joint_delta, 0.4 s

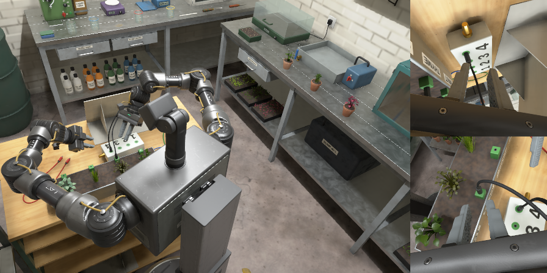R joints 90 40 -86 103 -60 25 60, 507 -119 202, -12 64 -76, 98 19 0, 24. L joints 86 16 -90 70 -52 21 18, 627 -13 149, 0 -67 -74, 75 -49 45, 28. Torso joints 798. Base. Camera -425 475 1257, 44 -57 -69, -75 -66 7

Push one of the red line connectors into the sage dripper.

R516508506495485521496500 L517538433499594509216500 B500500500
